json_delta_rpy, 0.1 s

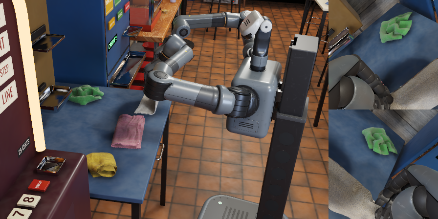R 543 -230 923, -8 -2 -100, 97 22 -8, 0, tips 17 42 122, 24 58 125, 6 55 124, -13 50 121. L 504 -19 930, -8 -2 -100, -97 -24 8, 0, tips 14 -43 123, 24 -48 124, 6 -51 125, -13 -48 121. Base. Camera -99 1521 1705, 29 -83 -48, -94 -35 3

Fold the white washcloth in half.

{"right": {"position": {"x": -7.6, "y": -2.2, "z": -7.0}}, "left": {"position": {"x": -8.0, "y": -2.1, "z": -7.4}}}
